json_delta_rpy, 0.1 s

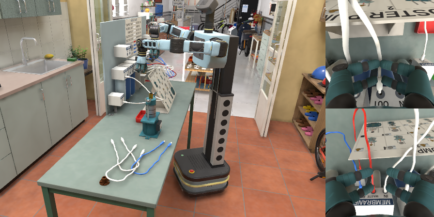R 396 -211 305, 0 0 -100, 47 88 0, 23, tips 19 -19 109, 19 19 109, -19 20 109, -19 -20 109. L 528 -51 234, 4 -2 -100, 47 88 0, 0, tips 18 7 107, 19 -7 108, -19 -11 107, -19 10 107. Base. Camera 827 1677 722, -24 -89 -40, -97 25 3

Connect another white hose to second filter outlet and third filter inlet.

{}
